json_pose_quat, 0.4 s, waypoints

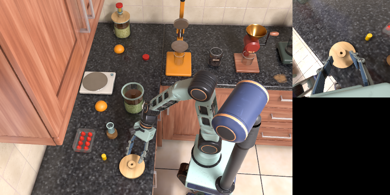R 375 98 87, 19 51 -84, 94 -35 0, 66. Base. Camera 66 735 1445, 21 -58 -78, -96 -29 -4
{"arm": {"position": [0.375, 0.098, 0.087], "rotation": [0.160, -0.789, -0.546, -0.233], "gripper": 0.066}, "base": [0.000, 0.000, 0.000]}

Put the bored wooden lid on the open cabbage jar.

{"arm": {"position": [0.385, 0.124, 0.045], "rotation": [0.161, -0.789, -0.546, -0.231]}}
